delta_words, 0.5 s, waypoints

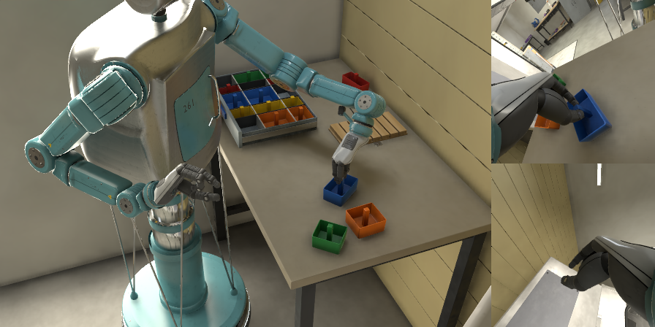R -94 816 929, 92 11 -38, 10 -99 -4, 11, tips 15 28 125, 15 65 126, 6 43 74. L 240 1042 1228, 0 100 0, 59 0 81, 3, tips 15 -33 125, 16 -60 126, 6 -43 74. Base. Camera 1107, -2 62 78, 100 3 0

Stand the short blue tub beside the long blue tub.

R right 0 open 1t500500500i500500500m500500499 L down 6 tipaway 0 close 3t501489496i502513496m500500497 B500500500
